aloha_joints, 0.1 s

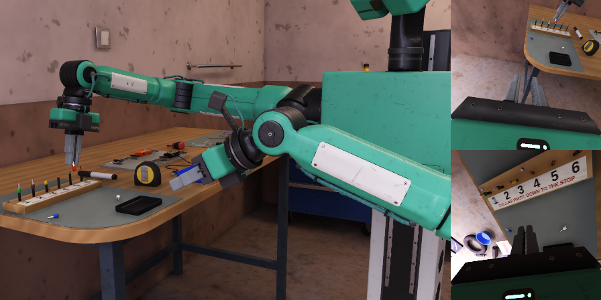R joints -21 93 33 91 -86 89 -87, 505 -645 952, 20 4 -98, -98 1 -20, 4. L joints 74 8 -68 95 -106 49 1, 560 -233 976, 14 -86 -49, -99 -16 0, 22. Torso joints 503. Camera 1104 267 1179, -79 -59 -19, -60 80 0
[1.291, 0.147, -1.195, 1.667, -1.852, 0.861, 0.017, 0.20, -0.367, 1.618, 0.568, 1.595, -1.498, 1.561, -1.511, 0.04, 0.503]

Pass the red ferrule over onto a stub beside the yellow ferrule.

[1.292, 0.153, -1.194, 1.671, -1.850, 0.866, 0.020, 0.20, -0.458, 1.656, 0.610, 1.596, -1.720, 1.619, -1.519, 0.00, 0.503]
